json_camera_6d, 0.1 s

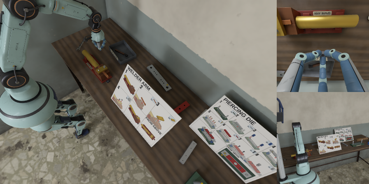R -279 -327 1071, -6 48 88, -15 -87 47, 8, tips 0 -12 146, 11 6 146, -10 6 146. Base. Camera 930, 6 -48 -88
{"arm": {"position": [-0.279, -0.327, 1.071], "rotation": [-0.986, 0.105, -0.128, -0.153, -0.872, 0.465], "gripper": 0.008, "thumb": [0.000, -0.012, 0.146], "index": [0.011, 0.006, 0.146], "middle": [-0.010, 0.006, 0.146]}, "base": [0.000, 0.000, 0.000]}

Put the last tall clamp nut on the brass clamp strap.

{"arm": {"position": [-0.277, -0.285, 1.044], "rotation": [-0.829, 0.464, -0.313, -0.556, -0.745, 0.369], "gripper": 0.000, "thumb": [0.000, -0.004, 0.142], "index": [0.000, 0.000, 0.140], "middle": [0.002, -0.001, 0.139]}, "base": [0.000, 0.000, 0.000]}
